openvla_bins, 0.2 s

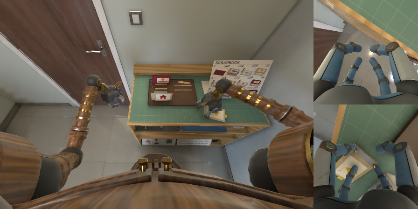R 374 38 921, 1 50 87, 29 -83 47, 88, tips 0 -53 179, 50 0 178, 0 55 179, -50 0 178. L -296 -32 957, 24 35 90, 94 13 -31, 40, tips 0 30 179, 30 0 179, 0 -29 179, -30 0 179. Base. Camera 849, 0 -50 -87

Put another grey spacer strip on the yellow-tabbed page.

128 128 128 128 128 128 120 128 121 129 135 128 129 128 134 129 121 128 129 128 128 128 128 128 128 53 128 128 128 128 128 128 128 128 128 128 128 128 128 128 128
